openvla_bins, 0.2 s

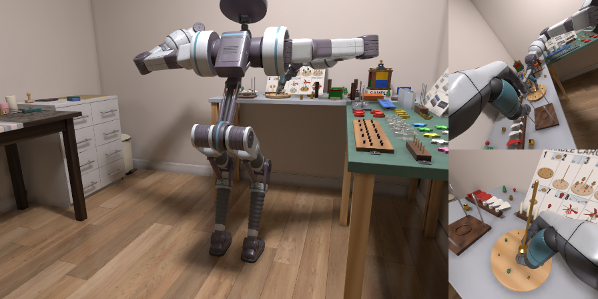R 373 -401 2178, -40 88 25, 6 -25 97, 16, tips 22 33 153, 23 84 155, 8 54 93. L 16 -637 2137, 39 90 18, -91 35 22, 32, tips 21 -32 153, 30 -84 155, 6 -84 154. Base. Camera 1032, -2 -97 -26

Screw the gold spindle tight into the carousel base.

128 128 128 128 89 117 34 128 128 128 128 128 128 128 128 128 128 128 128 128 128 128 67 128 128 128 128 128 128 128 128 128 128 128 128
